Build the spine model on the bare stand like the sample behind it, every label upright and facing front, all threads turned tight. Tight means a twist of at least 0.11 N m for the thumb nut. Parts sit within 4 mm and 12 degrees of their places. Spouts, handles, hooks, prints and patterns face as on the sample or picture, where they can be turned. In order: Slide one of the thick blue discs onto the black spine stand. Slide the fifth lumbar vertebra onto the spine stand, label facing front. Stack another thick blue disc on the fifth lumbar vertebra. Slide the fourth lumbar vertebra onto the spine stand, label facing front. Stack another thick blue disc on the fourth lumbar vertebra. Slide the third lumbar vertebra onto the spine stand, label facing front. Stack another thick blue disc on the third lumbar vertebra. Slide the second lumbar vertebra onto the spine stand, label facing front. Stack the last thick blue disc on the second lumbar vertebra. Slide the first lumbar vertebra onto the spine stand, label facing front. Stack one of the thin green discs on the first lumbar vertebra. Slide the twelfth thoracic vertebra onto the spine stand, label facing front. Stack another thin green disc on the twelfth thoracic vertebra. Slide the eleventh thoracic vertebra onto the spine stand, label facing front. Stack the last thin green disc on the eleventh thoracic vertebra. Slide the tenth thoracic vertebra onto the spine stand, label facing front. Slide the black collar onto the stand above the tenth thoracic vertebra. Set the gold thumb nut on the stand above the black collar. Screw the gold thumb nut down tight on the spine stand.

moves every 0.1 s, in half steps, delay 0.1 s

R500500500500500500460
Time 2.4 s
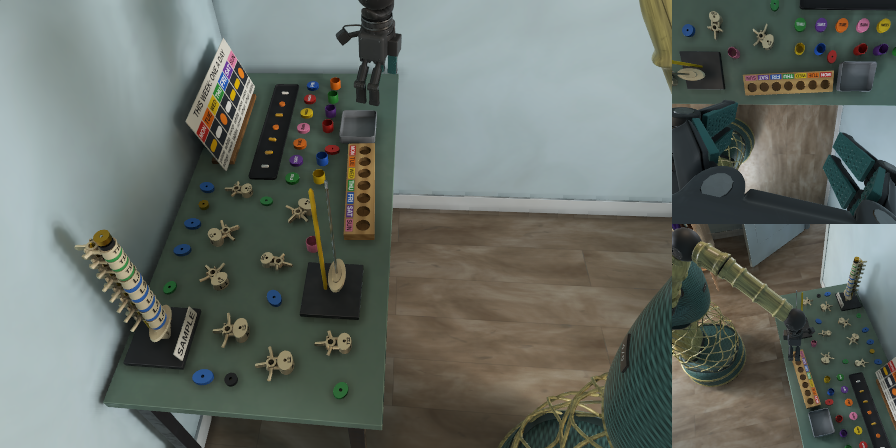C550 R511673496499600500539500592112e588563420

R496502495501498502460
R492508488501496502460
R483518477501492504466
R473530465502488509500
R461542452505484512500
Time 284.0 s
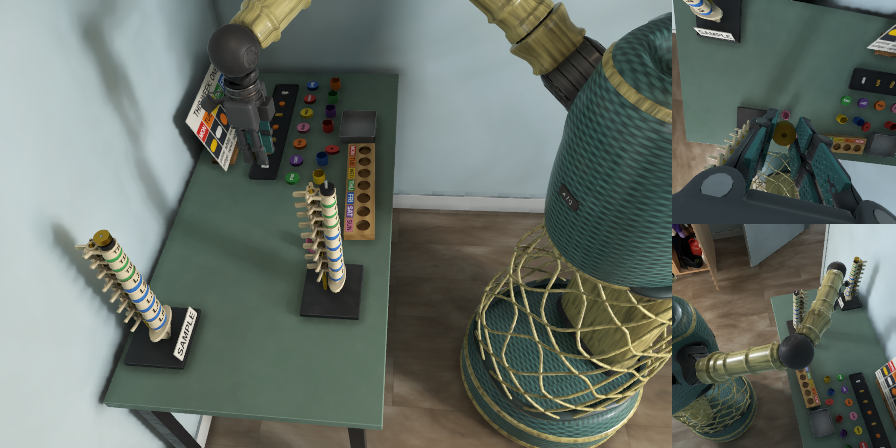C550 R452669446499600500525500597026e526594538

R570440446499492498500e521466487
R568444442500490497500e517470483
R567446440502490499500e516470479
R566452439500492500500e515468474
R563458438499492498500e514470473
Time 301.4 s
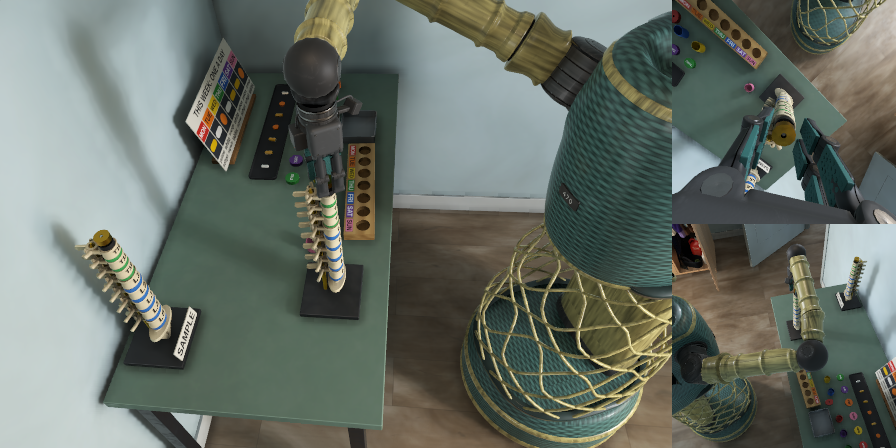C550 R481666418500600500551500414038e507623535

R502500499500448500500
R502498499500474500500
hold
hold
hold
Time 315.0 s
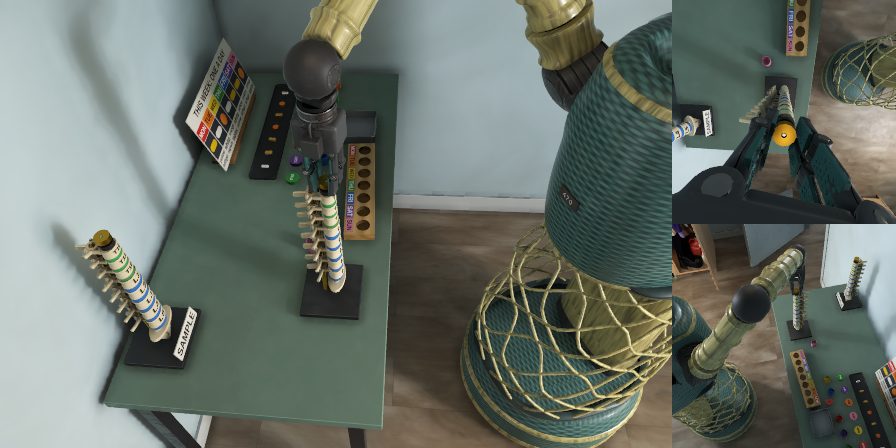C550 R481666418500600500594500466025e549562506

R500506500500498500512
hold
hold
hold
hold
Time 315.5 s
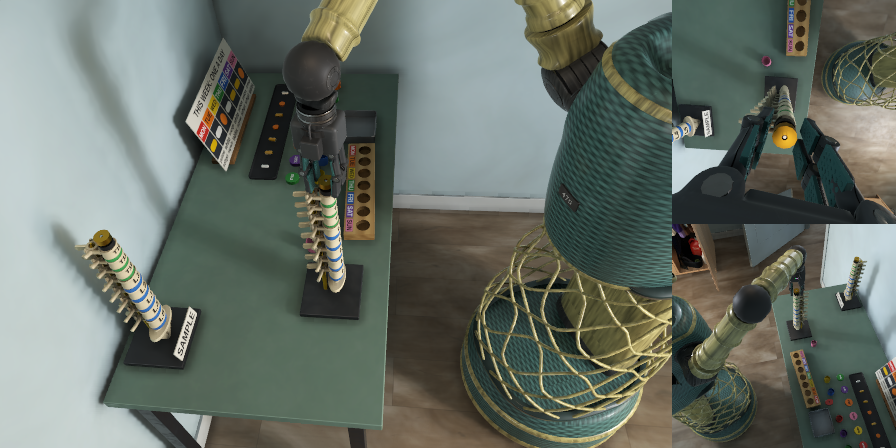C550 R481667418500600500594500467038e548562506

hold
R500500500500494500500
R502500499500474500500e483514520
R502500499500448500500
R500500500500420500500e461536544
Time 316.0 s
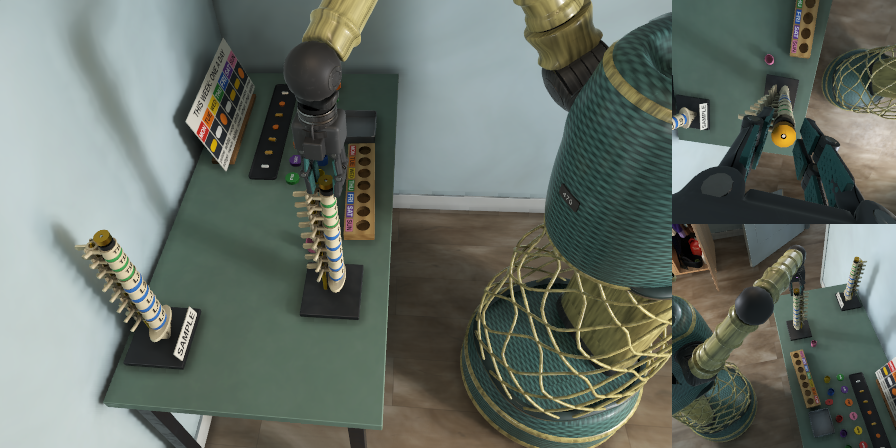C550 R481667418500600500599500487038e545564510

R500500500502402499500
R500500500500394497500e454552547
R502500499499394498500e454556547
R500500500500396500500e457552542
R502498499500396500500
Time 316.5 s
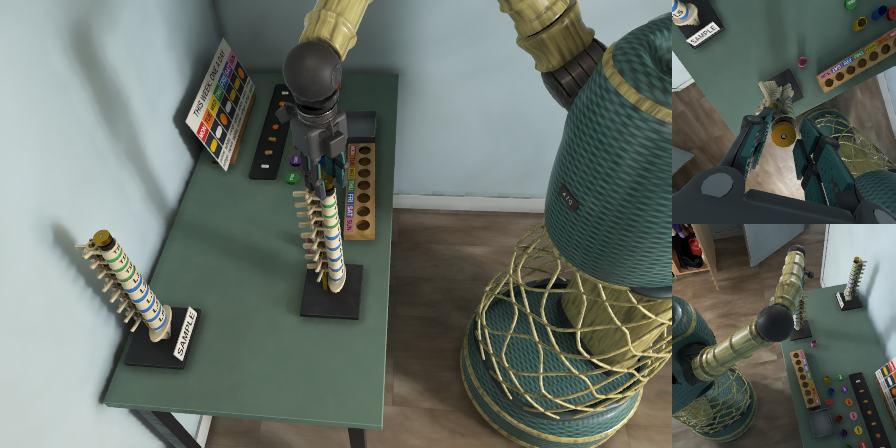C550 R481667418500600500566500576038e533578522

R500500497499394498500e464550528
R502500499499394498500e464552528
R500500500500394500500e467548523
R500500500500394500500
R500500497502394499500e472544516
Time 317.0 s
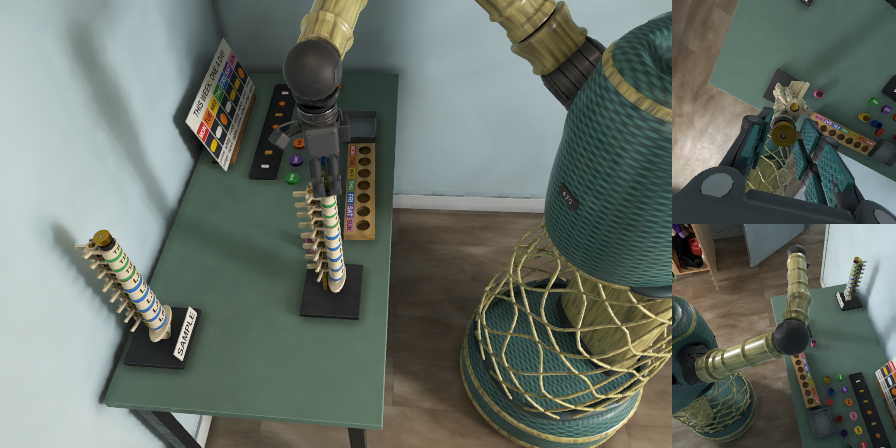C550 R481666418500600500461500592038e524591529

R502500499502394499500
R500500500499394498500e473544515
R502498499499396498500
R502500499500394500500e477540509
R500500497500394500500
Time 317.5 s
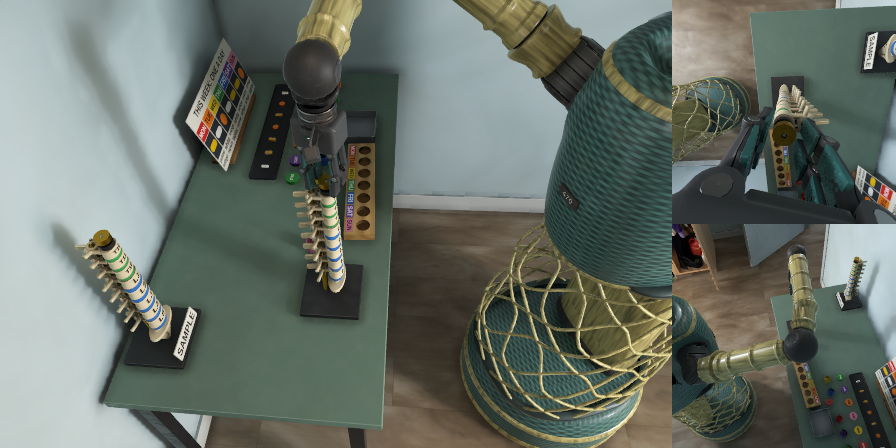C550 R482666418500600500401500515038e517602533

R500500500500394500500e480540507
R500500500500394500500
R502500499500394500500e483536504
R502500499500394500500
R502500499502394499500e483534501
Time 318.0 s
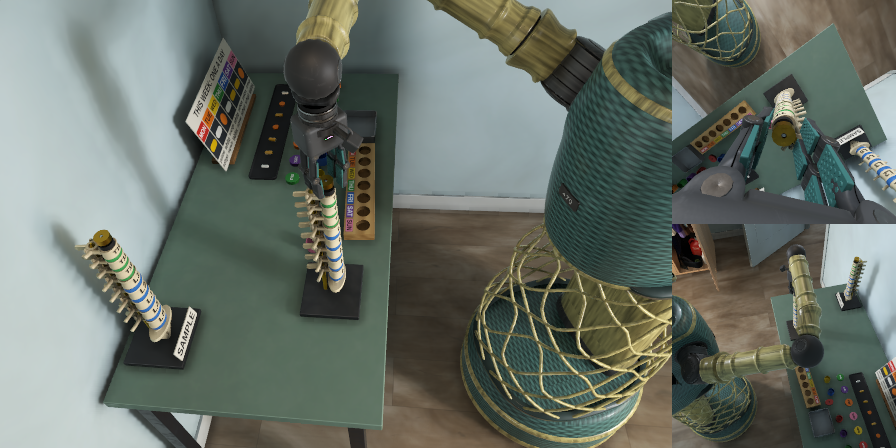C550 R482666418500600500428500430038e512612534

R500500500502396499500
R499500498499396498500e484534503
R502498499499398498500
R500500500500400500500e487528500
R500500500500400500500
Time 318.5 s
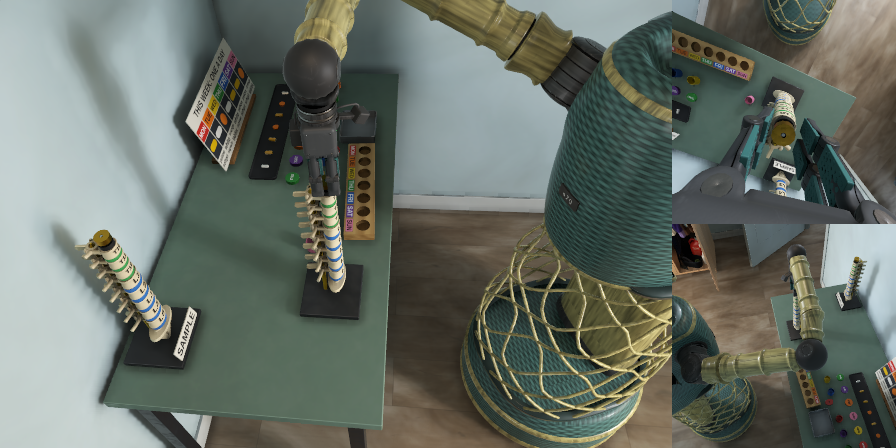C550 R481666418500600500528500404038e508620535

R500500497500400500500e489528499
R502500499500402500500
R502500499500418500500e490524498
R502498499500438500500
R500500500500466500500
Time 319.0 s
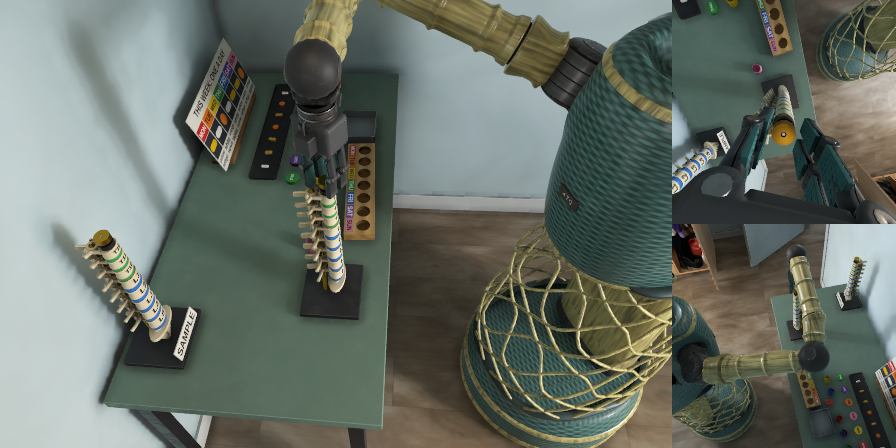C550 R481666418500600500586500449038e506627534

R500500500500488500500
hold
hold
R502500499500502500479
hold
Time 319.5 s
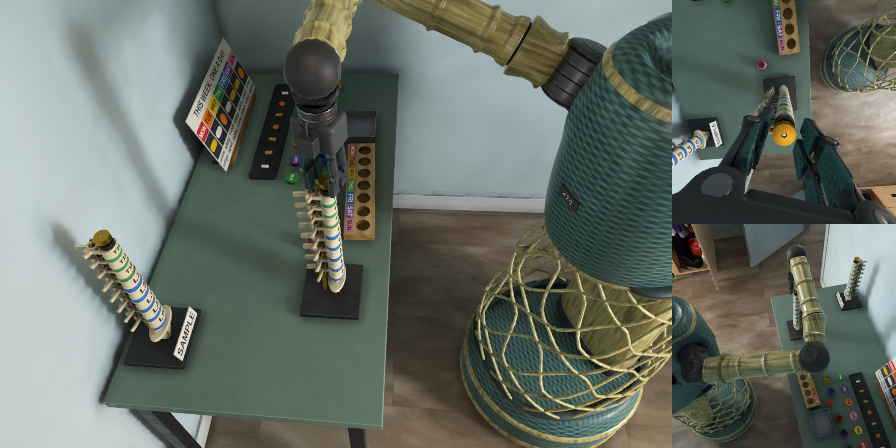C550 R481666418500600500587500451038e506627534

hold
hold
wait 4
R502500499500502500500
R502500499500520500500
R502500499500542500500e502492499
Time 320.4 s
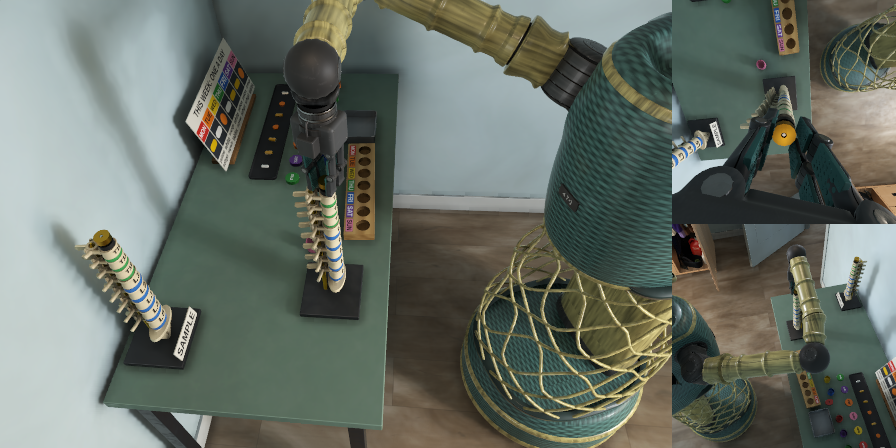C550 R481666418500600500585500448026e506626535

R502500499500568500500
R502500499500592500500e509476498
R502500499500602500500
R502500499500604500500e512474498
R502500499500604500500
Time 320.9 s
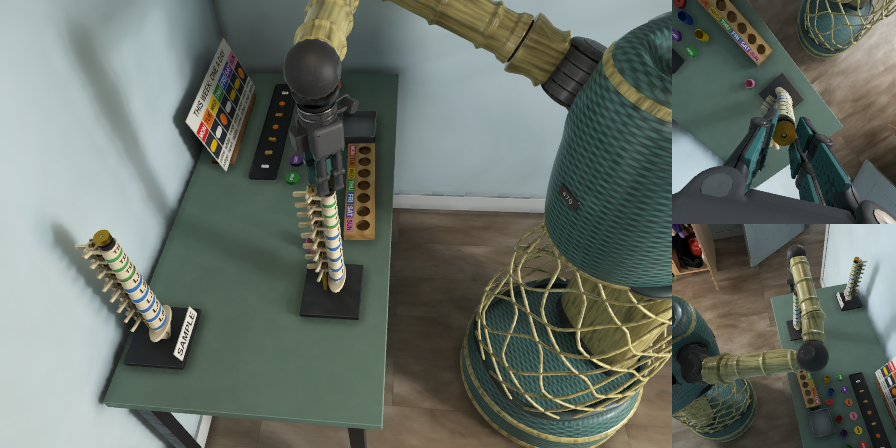C550 R481666418500600500525500403026e508620535

R502500499500602500500e512474498
R502502499501602502500
R502502499500604500500e513472497
R502502499500602500500
R502502499500602500500e513470494
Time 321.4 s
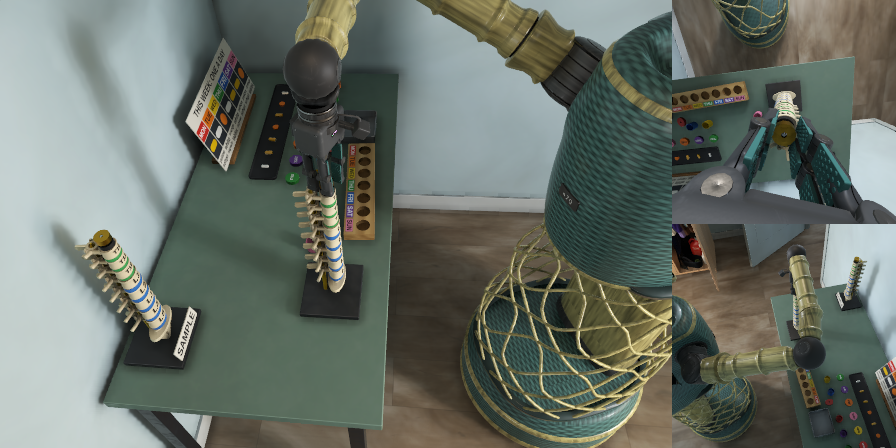C550 R481666418500600500433500426026e512612534

R502502499500604500500
R500502497500604500500e515468493
R500502497501602502500
R500502497500602500500e516468491
R500502497500604500500
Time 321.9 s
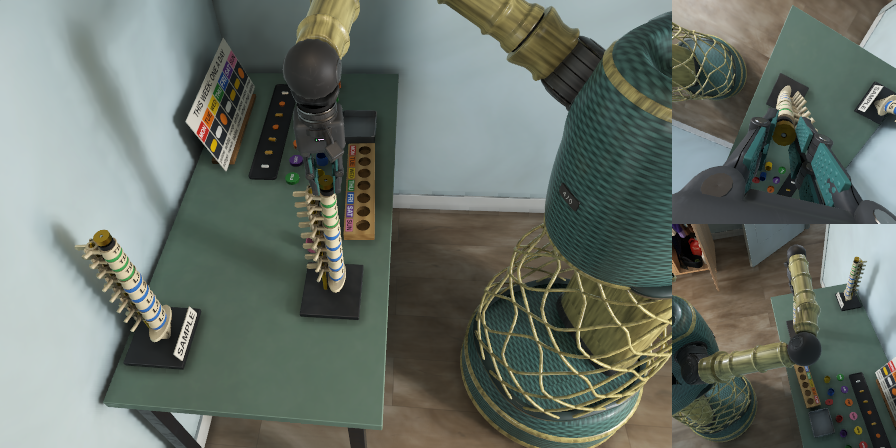C550 R481666418500600500401500515026e517603533

R502504499500602500500e519466489
R502504499501602502500e519466489
R500504497502604499500
R500504497502604499500e524458482
R500504497501602502500e524462482
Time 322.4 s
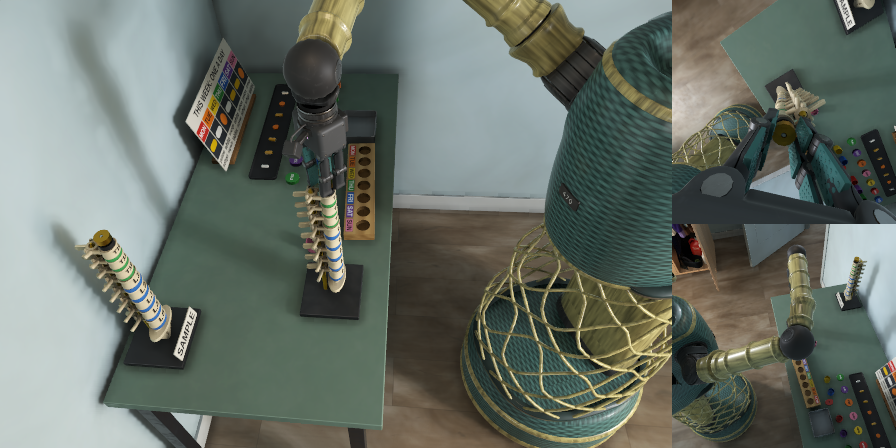C550 R481666418500600500459501591026e523592529

R502504499501602502500
R502504499502602499500e529456475
R502504499503604500500e528458474
R502506499501602502500
R500506500503602500500e535452465
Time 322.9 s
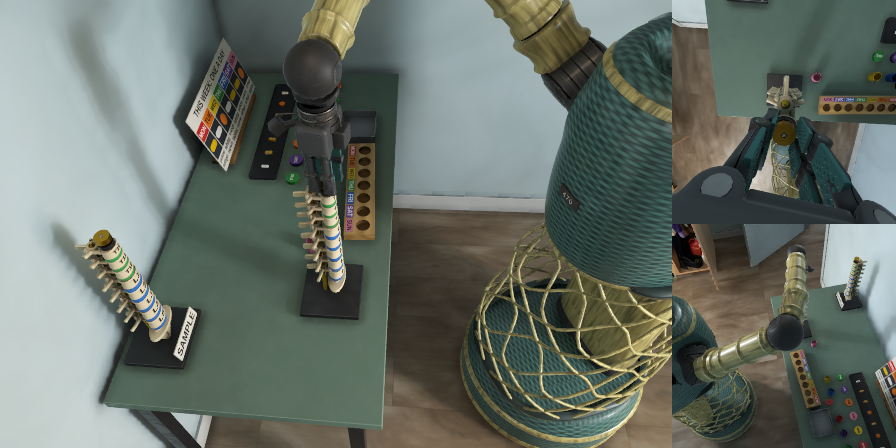C550 R482666418500600499553501585026e532580523

R500506500503602500500
R500506500502602499500e539452459
R500506500502602499500e539454456
R500506500503584500500e534462460
R500506500503562500500
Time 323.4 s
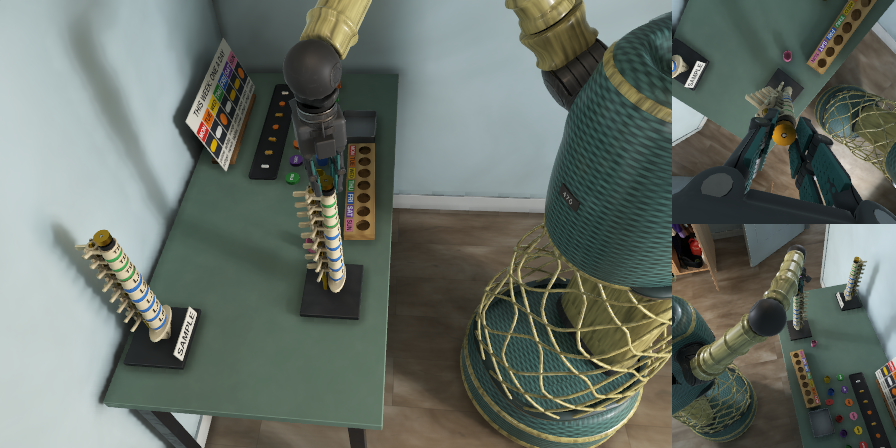C550 R481666418500600499600500506026e542567513

R500506500502536499500
hold
R500506500500504500500
hold
R500506500500502500523
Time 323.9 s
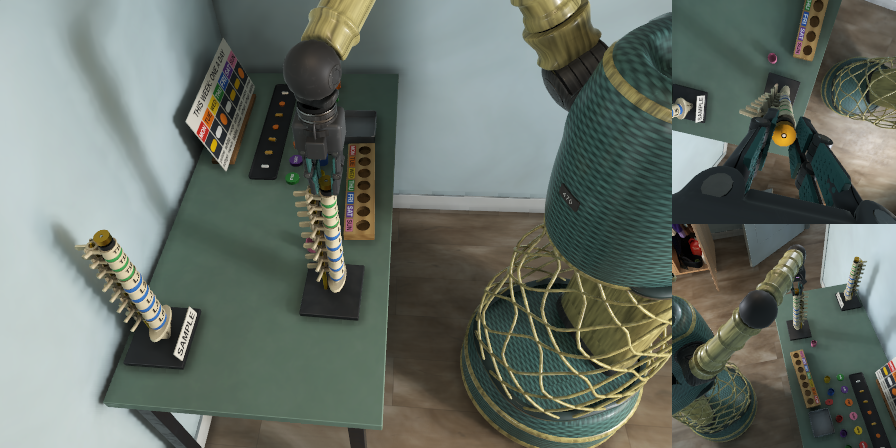C550 R482666418500600500599500484025e545565511

hold
hold
hold
hold
hold
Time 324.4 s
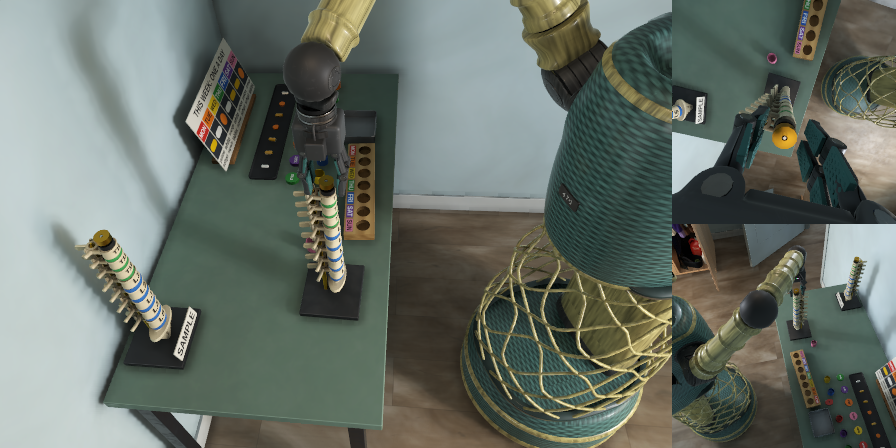C550 R482667418500600500599500484049e545565510

R500498500
R500492500
R500482500
R502464499e508496506
R503448497e512492508
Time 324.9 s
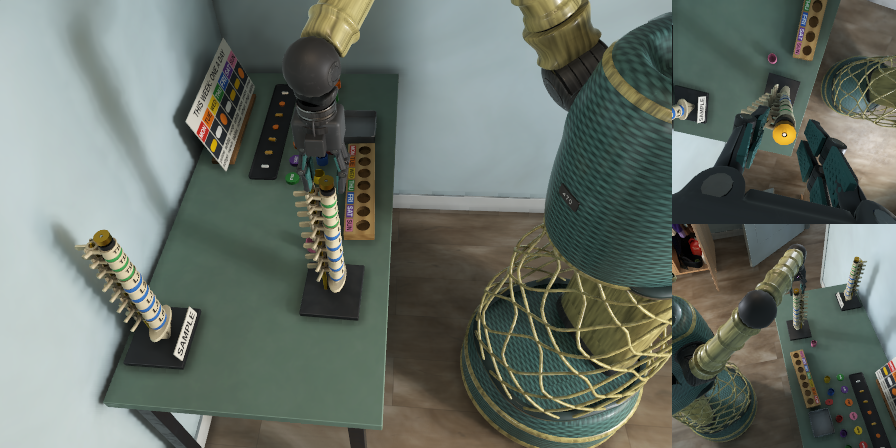C550 R482663418500600500599500484049e546564511

R519442497e525484508
R540444495e536478509
R556456492e538478510
R562472492e536480509
R552486493e529486507
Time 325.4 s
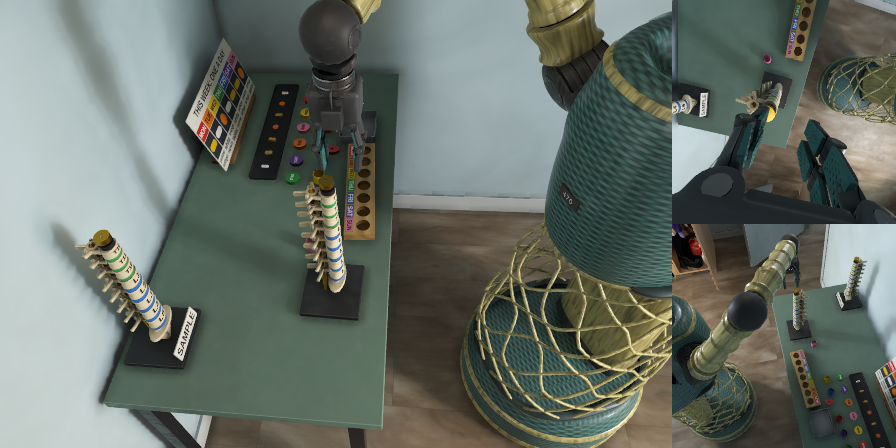C550 R493650417500600499599500484049e555559514

R540490495e521490503
R526492496e513494502
R513496497e504498502
R504500499
hold
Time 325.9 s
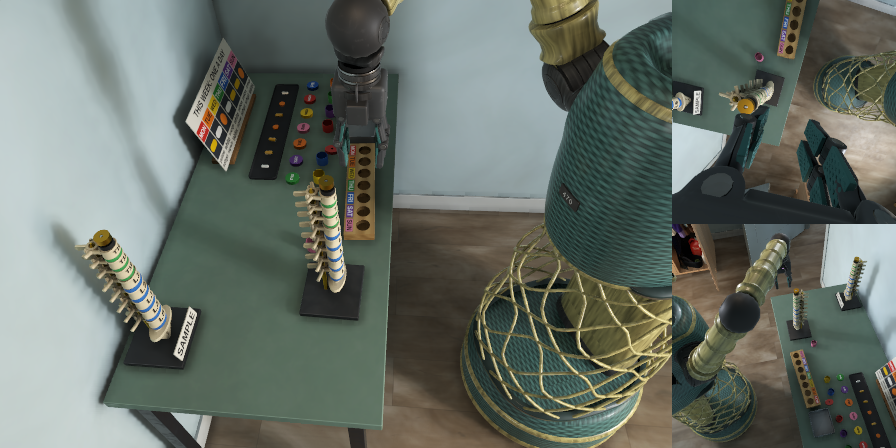C550 R499648416500600500599500484049e558557515

hold
hold
hold
hold
hold
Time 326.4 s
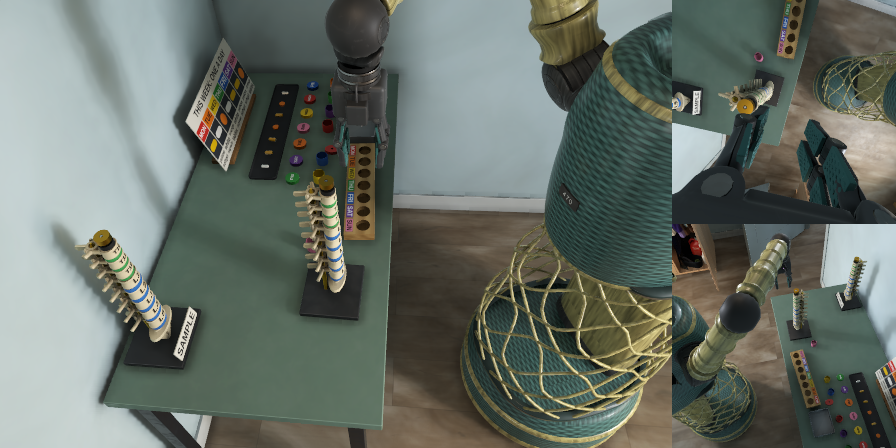C550 R499648416500600500599500484049e558557515

hold
hold
hold
hold
hold
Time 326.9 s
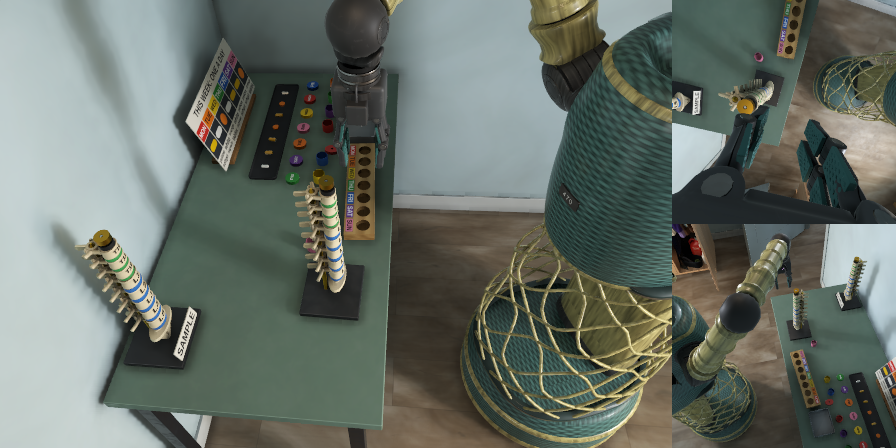C550 R499648416500600500599500484049e558557515

done
